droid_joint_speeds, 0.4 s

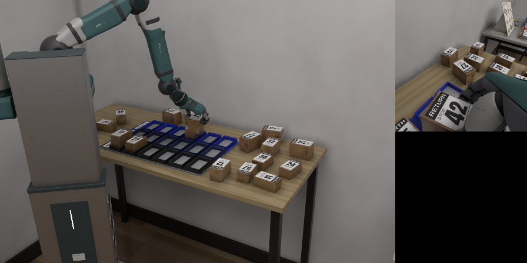R joints 74 57 112 -29 56, 247 -519 150, 55 -10 -83, -43 -88 -18, 50, tips 17 11 124, 21 76 126, 4 77 126. Torso joints 862. Base. Camera -1471 -329 851, 91 -10 -40, -12 -99 -3

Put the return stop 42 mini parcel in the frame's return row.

[0.41, -0.04, 0.49, -0.30, -0.01, 0.63, -0.003, 0.002, 0.000, 0.000, 0.000, 0.000, 0.000, 0.000, 0.000, 0.000, 0.000, 0.000, 0.000]
